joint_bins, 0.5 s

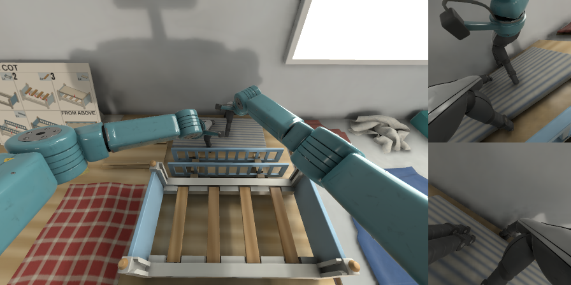R joints 76 -1 -57 32 40 -50 38, 720 -56 801, -3 21 -98, 100 -5 -4, 96, tips 18 -31 114, 21 103 125, 4 104 125. L joints 81 17 -91 80 40 -56 79, 609 12 801, -1 -21 -98, -100 4 1, 96, tips 13 -16 127, 26 -140 101, 4 -153 102. Torso joints 247. Base. Head 0 49. Camera 171 0 1298, 66 0 -75, 0 -100 0

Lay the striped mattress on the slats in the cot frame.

128 128 128 128 128 128 128 255 132 127 128 129 130 128 128 121 129 128 127 128 126 129 129 127 255 128 129 128 128 128 128 128 128 128 128 128 128 128 128 128
